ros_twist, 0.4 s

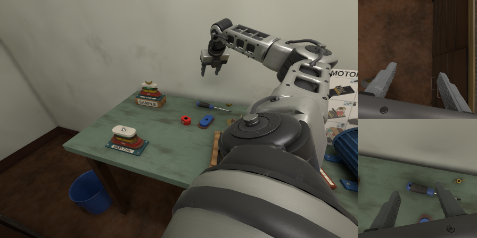R 304 -734 211, 25 -44 -86, -81 -59 6, 59. L 288 471 175, -2 40 -91, 100 5 0, 70. Base. Head -59 36. Camera 85 -75 417, 42 -69 -59, -86 -52 0

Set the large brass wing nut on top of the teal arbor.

right_twist: {linear: {x: -0.167, y: -0.139, z: -0.165}, angular: {x: 0.00, y: -0.15, z: -0.02}}
right_gripper: {position: 0.059}
left_twist: {linear: {x: 0.000, y: 0.000, z: 0.000}, angular: {x: 0.00, y: 0.00, z: 0.00}}
left_gripper: {position: 0.070}
cmd_vel: {linear: {x: 0.000, y: 0.000}, angular: {z: 0.000}}
head: {pan: 0.00, tilt: 0.00}
